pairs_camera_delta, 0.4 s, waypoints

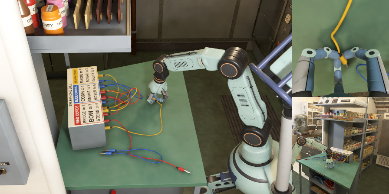R 47 20 1686, -13 70 71, -98 -19 1, 8, tips 0 -11 129, 11 9 131, -11 -2 128. Base. Camera 1112, 2 -76 -65

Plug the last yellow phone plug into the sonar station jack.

position x=-2 y=-11 z=-17 rotation rx=+0.0 ry=-1.2 rz=-1.0 grip=-8 thumb thumb_x=+0 thumb_y=+7 thumb_z=-4 index index_x=-18 index_y=-14 index_z=-14 middle middle_x=+16 middle_y=-1 middle_z=-9
